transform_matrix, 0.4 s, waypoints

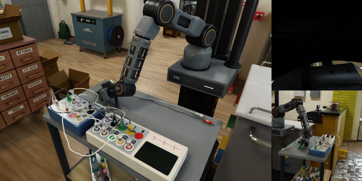R 479 -320 867, -1 -89 -47, 100 -1 0, 21. Base. Camera 1004 283 1372, -69 -50 -53, -59 81 1
matrix: 0.004 1.000 -0.010 0.479 0.465 -0.011 -0.885 -0.320 -0.885 -0.001 -0.465 0.867; gripper: 0.021
base: 0.000 0.000 0.000

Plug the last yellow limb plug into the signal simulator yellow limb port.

matrix: 0.003 1.000 -0.009 0.479 0.465 -0.010 -0.885 -0.320 -0.885 -0.001 -0.465 0.865; gripper: 0.008
base: 0.000 0.000 0.001
